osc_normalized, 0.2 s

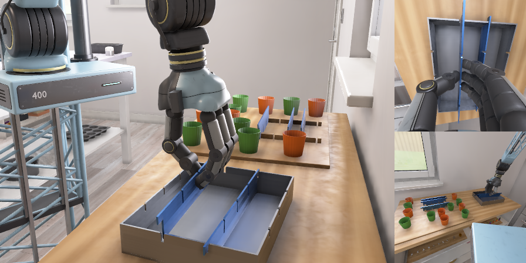R 661 1 91, 7 9 -99, 93 35 10, 0, tips 0 -11 175, 30 9 178, 0 9 177, -30 10 178. Camera 1111 -466 356, -67 68 -29, 71 70 0

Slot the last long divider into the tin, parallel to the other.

[0.005, -0.017, -0.027, 0.006, -0.001, 0.002, 1.00, 0.000, 0.000, 0.000, 0.000, 0.000, 0.000, 0.000, 0.000, 0.000, 0.000, 0.000, 0.000]
